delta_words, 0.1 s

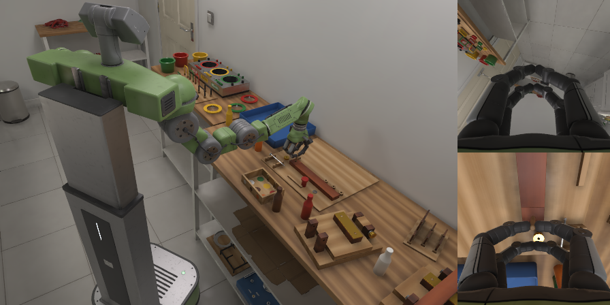R 345 904 1224, 1 100 -1, -86 0 -51, 4, tips 19 -11 130, 18 9 130, -18 6 129, -18 -6 129. L -683 698 1518, -3 71 71, -85 35 -39, 0, tips 18 8 146, 18 -5 146, -18 -6 146, -18 7 146. Base. Camera 961, 2 59 80, 100 -4 0

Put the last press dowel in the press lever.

R down 4 away 1 tipnear 1 close 3t500503498i500494497m500496498r500505498 Lt500498499i500503498m500503499r500497498 B500500500
